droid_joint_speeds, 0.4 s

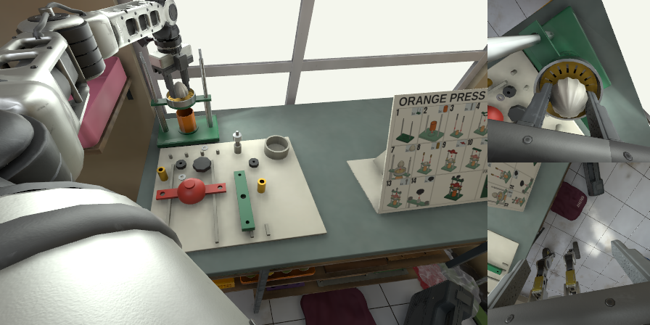R joints 124 33 -109 73 -63 99 -143, 505 -212 407, 0 0 -100, 0 -100 0, 110. L joints 80 66 -83 43 89 -86 -108, 444 618 170, 0 0 -100, 99 10 0, 45. Torso joints 467. Base. Head 41 48. Camera 99 52 539, 50 44 -74, 66 -75 0

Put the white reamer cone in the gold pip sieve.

[0.00, 0.00, 0.00, 0.00, 0.00, 0.00, 0.00, 0.00, -0.07, -0.02, 0.00, -0.03, 0.02, 0.06, -0.02, 0.68, 0.000, 0.000, 0.000, 0.000, 0.00, 0.00]
